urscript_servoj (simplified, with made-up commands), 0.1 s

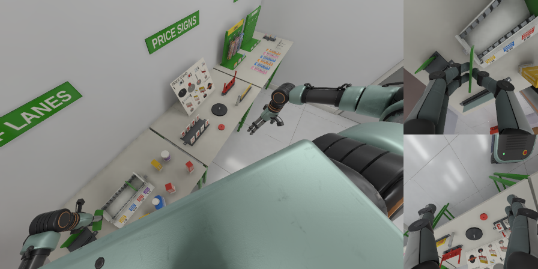R joints -31 88 105 79 -60 -73, 357 -507 291, 0 0 -100, 0 100 0, 126, tips 0 -75 146, 12 74 147, -12 74 147. L joints -25 43 105 35 -75 89, 304 440 156, 3 7 -100, -21 -97 -8, 0, tips 0 8 145, 12 -7 146, -12 -6 146. Torso joints 945. Base. Camera 113 -29 911, 47 -21 -86, -42 -91 0
right: servoj([-0.5482, 1.5283, 1.8258, 1.3799, -1.0544, -1.2778])
right: rq_move(0)
right: set_thumb([0.000, -0.075, 0.146])
right: set_index([0.012, 0.074, 0.147])
right: set_middle([-0.012, 0.074, 0.147])
left: servoj([-0.4418, 0.7536, 1.8241, 0.6124, -1.3028, 1.5546])
left: rq_move(255)
left: set_thumb([0.000, 0.008, 0.145])
left: set_index([0.012, -0.007, 0.146])
left: set_middle([-0.012, -0.006, 0.146])
set_torso([0.945])
set_base([0.000, 0.000, 0.0000])

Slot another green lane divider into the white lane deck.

right: servoj([-0.5468, 1.5263, 1.8251, 1.3794, -1.0559, -1.2791])
left: servoj([-0.3344, 0.6152, 1.8142, 0.5021, -1.4311, 1.6720])
left: set_thumb([0.000, -0.016, 0.130])
left: set_index([0.012, 0.010, 0.137])
left: set_middle([-0.012, 0.014, 0.136])
set_base([0.000, 0.000, 0.0001])
